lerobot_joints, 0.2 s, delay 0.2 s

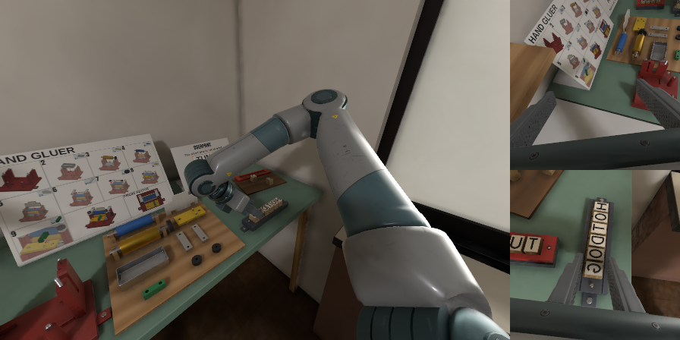R joints 124 37 -124 124 -88 105 161, 509 -350 51, 8 -66 -75, -99 -11 0, 38. L joints 101 63 -54 87 -65 92 -25, 611 372 324, 42 -61 -67, -86 -50 -7, 128. Torso joints 458. Base. Head -38 25. Camera 127 -55 436, 71 -55 -43, -61 -79 0
{"right_j1.pos": 123.5, "right_j2.pos": 36.7, "right_j3.pos": -124.3, "right_j4.pos": 124.2, "right_j5.pos": -88.0, "right_j6.pos": 104.9, "right_j7.pos": 160.7, "right_grip.pos": 30, "left_j1.pos": 101.4, "left_j2.pos": 63.1, "left_j3.pos": -54.0, "left_j4.pos": 87.4, "left_j5.pos": -65.2, "left_j6.pos": 91.6, "left_j7.pos": -24.5, "left_grip.pos": 100, "t1.pos": 458.2, "forward.pos": 0.0, "left.pos": 0.0, "turn_left.pos": 0.0, "pan.pos": -37.8, "tilt.pos": 25.1}

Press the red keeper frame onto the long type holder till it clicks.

{"right_j1.pos": 125.3, "right_j2.pos": 37.7, "right_j3.pos": -124.0, "right_j4.pos": 116.8, "right_j5.pos": -88.3, "right_j6.pos": 106.5, "right_j7.pos": 152.7, "right_grip.pos": 44, "left_j1.pos": 101.3, "left_j2.pos": 63.0, "left_j3.pos": -54.0, "left_j4.pos": 87.4, "left_j5.pos": -65.2, "left_j6.pos": 91.6, "left_j7.pos": -24.5, "left_grip.pos": 100, "t1.pos": 458.2, "forward.pos": 0.0, "left.pos": 0.0, "turn_left.pos": 0.0, "pan.pos": -37.7, "tilt.pos": 25.1}
